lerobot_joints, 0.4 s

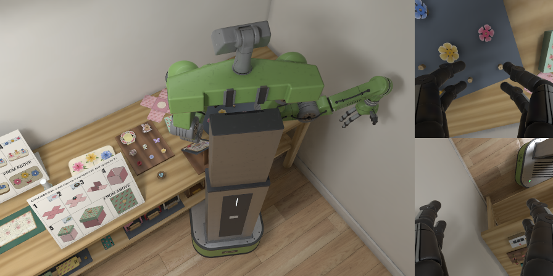R joints 90 -17 94 41 106 164 -74, 79 -610 252, 0 0 -100, 0 100 0, 126, tips 18 -74 147, 18 74 147, -18 74 147, -18 -74 147. L joints -24 -11 25 104 106 163 45, 385 67 95, 0 1 -100, -9 100 1, 56, tips 18 36 146, 18 -36 146, -18 -37 147, -18 37 146. Torso joints 770. Base. Camera -792 218 1602, 54 -7 -84, -12 -99 0
{"right_j1.pos": 90.3, "right_j2.pos": -16.6, "right_j3.pos": 93.6, "right_j4.pos": 41.4, "right_j5.pos": 106.2, "right_j6.pos": 163.5, "right_j7.pos": -74.1, "right_grip.pos": 100, "right_thumb_x.pos": 18.4, "right_thumb_y.pos": -73.8, "right_thumb_z.pos": 146.7, "right_index_x.pos": 18.4, "right_index_y.pos": 73.7, "right_index_z.pos": 146.7, "right_middle_x.pos": -18.4, "right_middle_y.pos": 73.7, "right_middle_z.pos": 146.7, "right_ring_x.pos": -18.4, "right_ring_y.pos": -73.7, "right_ring_z.pos": 146.7, "left_j1.pos": -23.6, "left_j2.pos": -11.0, "left_j3.pos": 25.0, "left_j4.pos": 103.7, "left_j5.pos": 106.2, "left_j6.pos": 162.8, "left_j7.pos": 45.1, "left_grip.pos": 45, "left_thumb_x.pos": 18.5, "left_thumb_y.pos": 36.2, "left_thumb_z.pos": 146.4, "left_index_x.pos": 18.4, "left_index_y.pos": -36.0, "left_index_z.pos": 146.3, "left_middle_x.pos": -18.4, "left_middle_y.pos": -36.6, "left_middle_z.pos": 146.8, "left_ring_x.pos": -18.4, "left_ring_y.pos": 36.5, "left_ring_z.pos": 146.3, "t1.pos": 769.6, "forward.pos": 0.0, "left.pos": 0.0, "turn_left.pos": 0.0}

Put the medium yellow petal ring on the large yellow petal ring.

{"right_j1.pos": 90.3, "right_j2.pos": -16.8, "right_j3.pos": 93.8, "right_j4.pos": 41.3, "right_j5.pos": 106.2, "right_j6.pos": 163.6, "right_j7.pos": -74.2, "right_grip.pos": 100, "right_thumb_x.pos": 18.4, "right_thumb_y.pos": -73.8, "right_thumb_z.pos": 146.7, "right_index_x.pos": 18.4, "right_index_y.pos": 73.6, "right_index_z.pos": 146.7, "right_middle_x.pos": -18.4, "right_middle_y.pos": 73.6, "right_middle_z.pos": 146.7, "right_ring_x.pos": -18.4, "right_ring_y.pos": -73.6, "right_ring_z.pos": 146.7, "left_j1.pos": -36.5, "left_j2.pos": -2.0, "left_j3.pos": 8.5, "left_j4.pos": 107.1, "left_j5.pos": 118.2, "left_j6.pos": 150.0, "left_j7.pos": 71.8, "left_grip.pos": 45, "left_thumb_x.pos": 18.5, "left_thumb_y.pos": 36.4, "left_thumb_z.pos": 146.5, "left_index_x.pos": 18.4, "left_index_y.pos": -36.4, "left_index_z.pos": 146.4, "left_middle_x.pos": -18.4, "left_middle_y.pos": -36.9, "left_middle_z.pos": 146.8, "left_ring_x.pos": -18.4, "left_ring_y.pos": 36.9, "left_ring_z.pos": 146.3, "t1.pos": 769.6, "forward.pos": -0.2, "left.pos": 0.0, "turn_left.pos": 0.0}
